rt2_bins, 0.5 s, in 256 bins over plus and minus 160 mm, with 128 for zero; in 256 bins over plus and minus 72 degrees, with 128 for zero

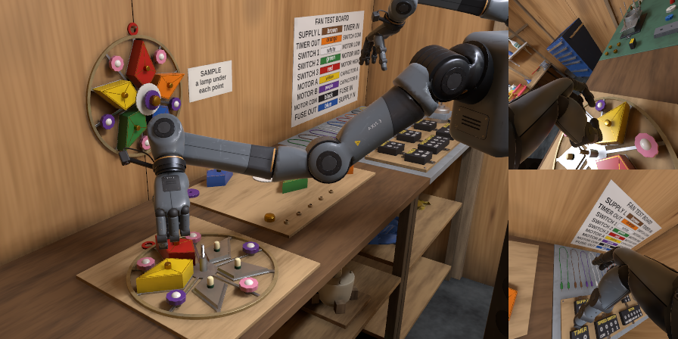R 604 54 340, 0 0 -100, 100 0 0, 96, tips 17 -13 122, 29 106 123, 6 107 125, -18 107 121. L 76 801 105, -6 0 -100, 100 -6 -6, 11, tips 17 -27 108, 26 -66 109, 6 -44 75, -13 -40 66. Base. Camera -774 895 586, 89 -28 -36, -30 -95 0

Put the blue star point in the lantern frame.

0 128 128 130 128 128 128 0 128 128 128 128 128 128 128 128 128 128 128 128 128 128 130 128 128 128 225 128 128 128 128 128 128 128 128 128 128 128 128 128 128 128
